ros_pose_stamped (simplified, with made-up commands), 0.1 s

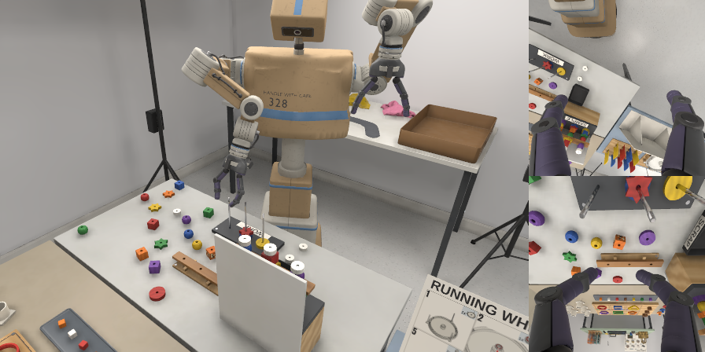R 448 -201 987, 36 -24 -90, 56 83 0, 49, tips 0 -33 146, 0 33 146. L 376 252 1284, 3 0 -100, -1 100 0, 126, tips 0 75 146, 0 -74 147. Base. Camera 1410 29 1630, -87 -9 -49, -11 99 1
right_pose: {position: {x: 0.4481, y: -0.2007, z: 0.9865}, orientation: {x: 0.284, y: 0.932, z: -0.065, w: 0.214}}
right_gripper: {position: 0.0495}
right_thumb: {thumb_x: 0.0000, thumb_y: -0.0332, thumb_z: 0.1457}
right_index: {index_x: 0.0000, index_y: 0.0329, index_z: 0.1460}
left_pose: {position: {x: 0.3759, y: 0.2515, z: 1.2839}, orientation: {x: -0.003, y: 1.000, z: -0.001, w: 0.014}}
left_gripper: {position: 0.1261}
left_thumb: {thumb_x: 0.0000, thumb_y: 0.0746, thumb_z: 0.1460}
left_index: {index_x: 0.0000, index_y: -0.0741, index_z: 0.1465}
base: {forward: 0.0000, left: 0.0000, turn_left: 0.000}

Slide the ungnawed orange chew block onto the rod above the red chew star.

right_pose: {position: {x: 0.4714, y: -0.2549, z: 0.9728}, orientation: {x: 0.307, y: 0.925, z: -0.070, w: 0.212}}
right_gripper: {position: 0.0501}
right_thumb: {thumb_x: 0.0000, thumb_y: -0.0341, thumb_z: 0.1457}
right_index: {index_x: 0.0000, index_y: 0.0331, index_z: 0.1460}
left_pose: {position: {x: 0.3762, y: 0.2511, z: 1.2839}, orientation: {x: -0.003, y: 1.000, z: -0.001, w: 0.013}}
base: {forward: 0.0002, left: 0.0000, turn_left: 0.000}
